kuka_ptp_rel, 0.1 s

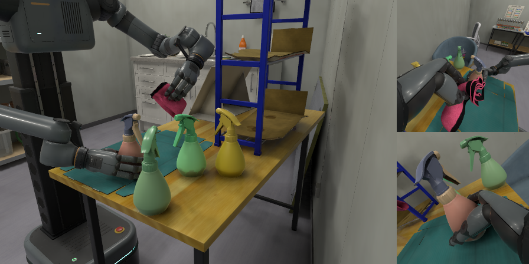R joints 2 28 -34 91 101 -14 -2, 508 -35 44, 10 93 -34, 99 -11 -1, 82, tips 17 -4 124, 28 92 125, 6 96 125, -17 93 121. L joints 20 51 -22 105 97 -67 -1, 504 141 219, -43 -47 -77, -75 67 1, 6, tips 12 -27 123, 24 -48 124, 6 -50 126, -12 -46 120. Torso joints 728. Base. Camera 1148 -535 413, -58 75 -34, 79 61 -1

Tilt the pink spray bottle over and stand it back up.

R: GRIP(64.3)
R: SET_ring({ring_x -0.2, ring_y -1.3, ring_z -0.2})
L: PTP_REL {A1 -0.02, A2 0.02, A3 0.01, A4 0.05, A5 -0.01, A6 0.01, A7 0.02}
L: GRIP(0.0)
